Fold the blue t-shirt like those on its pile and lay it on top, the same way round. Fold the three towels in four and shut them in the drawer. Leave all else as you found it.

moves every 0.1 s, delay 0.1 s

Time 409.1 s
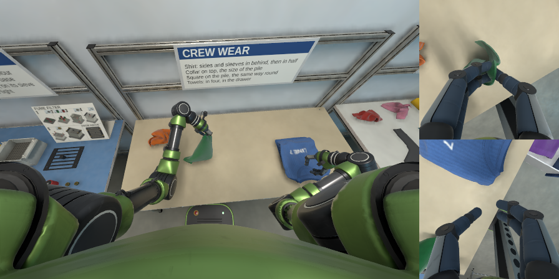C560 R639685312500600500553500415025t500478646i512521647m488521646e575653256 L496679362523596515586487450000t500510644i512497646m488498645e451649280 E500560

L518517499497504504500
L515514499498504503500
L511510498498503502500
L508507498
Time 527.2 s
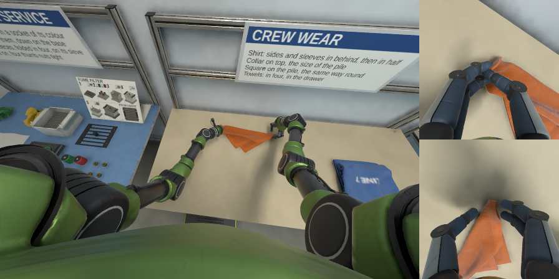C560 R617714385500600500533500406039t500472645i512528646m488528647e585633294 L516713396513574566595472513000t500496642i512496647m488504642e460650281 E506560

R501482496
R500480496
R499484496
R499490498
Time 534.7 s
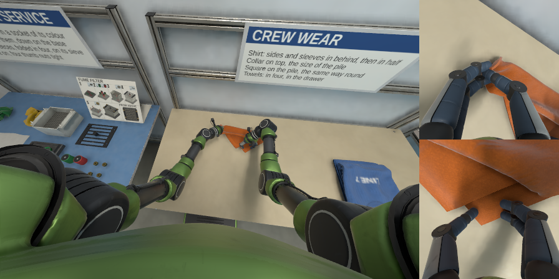C560 R566720361501600500599499515038t500472646i512527647m488527646e566646281 L516713396513574566595472513000t500496642i512496647m488504642e460650281 E506560

Rt500506500
Rt500506500i500494500m500496501
Rt500506500i500494500m500496501
Rt500506500m500495500
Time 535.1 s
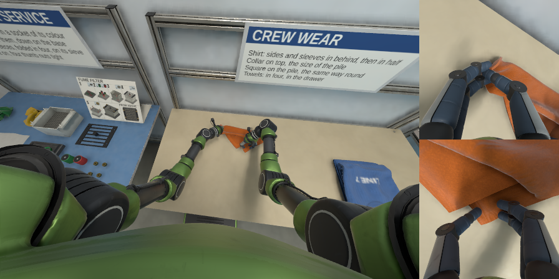C560 R566720361501600500599499515026t500479646i512521647m488522647e566646281 L516713396513574566595472513000t500496642i512496647m488504642e460650281 E506560

Rt500506500i500494500m500494500
Rt500506500i500494500m500494500
Rt500506500m500495500
Rt500506500i500494500m500495500
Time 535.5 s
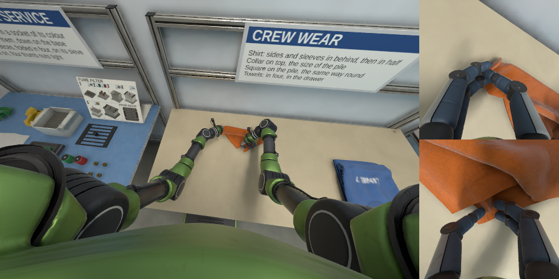C560 R566720361501600500599499515013t500486646i512515647m488516647e566646281 L516713396513574566595472513000t500496642i512496647m488504642e460650281 E506560

Rt500506500i500495500m500495500
Rt500506500i500494500m500495500
Rt500507499i500494499m500495500
Rt500505499i500493499m500495500
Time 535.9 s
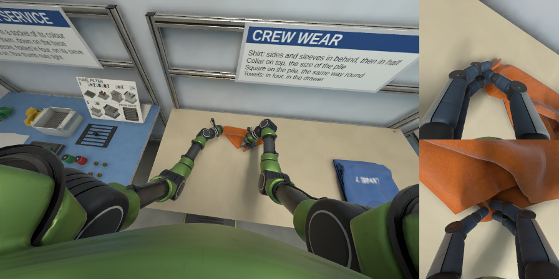C560 R566719361501600500599499515004t500491647i512512648m488511647e566646281 L516713396513574566595472513000t500496642i512496647m488504642e460650281 E506560

Rt500502499i500498499m500494500
Rm500494500
Rm500493499
R499502498t500510496i500492497m500493497
Rt500522488i500482492m500484491
Rt500533478i500473486m500475485
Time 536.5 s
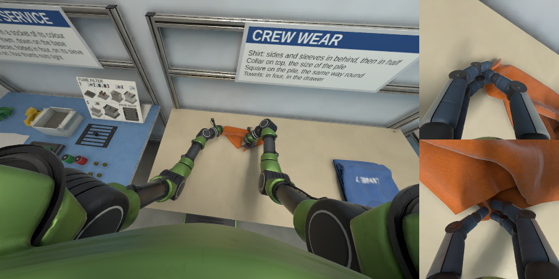C560 R566719361501600500599499515002t500491647i512512647m488508648e566646281 L516713396513574566595472513000t500496642i512496647m488504642e460650281 E506560

Rt500535475i500471484m500474484
R500502498t500533476
Rt500533477i500473486
Rm500475486
hold
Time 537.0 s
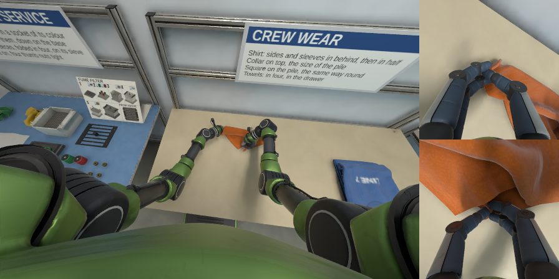C560 R566720361501600500599499515000t500493645i512509646m488506646e566646281 L516713396513574566595472513000t500496642i512496647m488504642e460650281 E506560

R499502498
hold
hold
R499503498
hold
R499502498
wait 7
R500500498501500500500 L499496498
R500497497502500500500 L498493496
R501492497503500500500 L497488493500499500500
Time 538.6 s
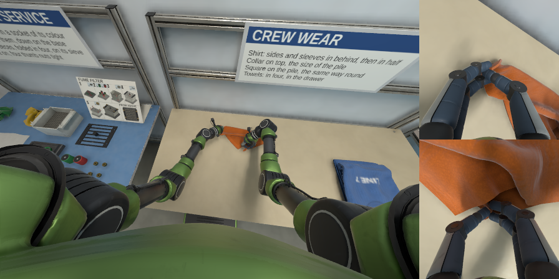C560 R566719361501600501599499515000t500493645i512509646m488506646e566646281 L516713396513574566595472513000t500496642i512496647m488504642e460650281 E506560

R502486496504500500500i500474486 L495484489500499501500
R503480494506499500500t500531478m500481488 L494478486
R504474493508499500500 L493474482500499501500
R504471492509500499500 L493471479500499501500
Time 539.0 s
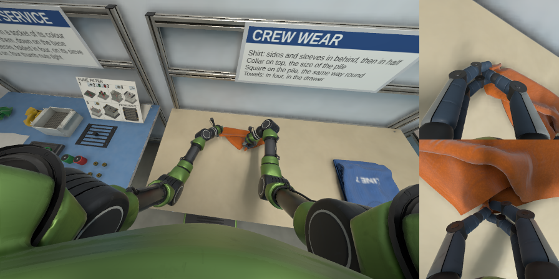C560 R567715360501600506599498516000t500495644i512509646m488500644e565648276 L514708392512574566595472514000t500496642i512496647m488504642e458651276 E506560

R505469492509500499500 L492471476
R505469491509499499500 L492471475500499501500
R506470489510499498500m500484490 L492472474500498500500
R506470489510498498500 L492473473
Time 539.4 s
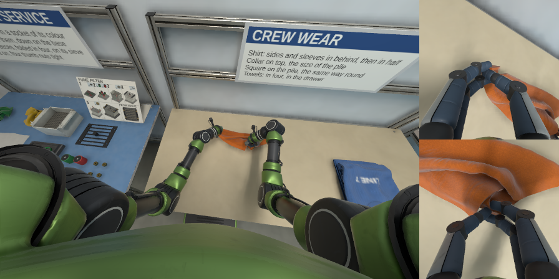C560 R569705358502599516599496516000t500495644i512509646m488498643e564651269 L512698385511574566595473515000t500496642i512496647m488504642e455654268 E506560

R507470487511498497500 L492473472500498499500
R507470487511497497500 L493474471
R507471485511497497500 L493475470500498499500
R506472485510497497500 L493476469
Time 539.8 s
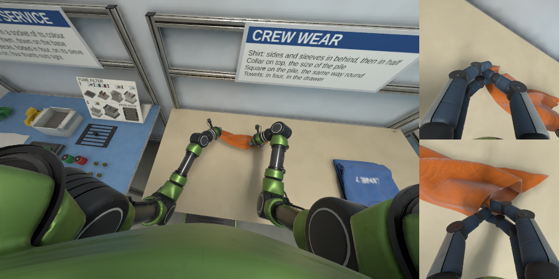C560 R572695355504596529598491517000t500496644i512509646m488498643e563653260 L510689376510574566595473516000t500496642i512496647m488504642e451655259 E506560

R506472484510498497500 L493476469500498500500
R507473483510498497500 L493477469500498500500
R507473481510498497500 L494478468
R507474481510497497500 L493479467500498499500
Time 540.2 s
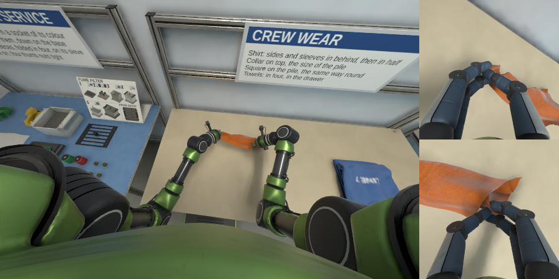C560 R574686350506591540597485519000t500496644i512509646m488498643e561655253 L508682366509574567594473518000t500496642i512496647m488504642e447656251 E506560

R507475480510497497500t500530479 L494480466
R507476480510497497500 L494481467500498499500
R507477480510498497500 L495483468
R507480482508498497500 L495486471
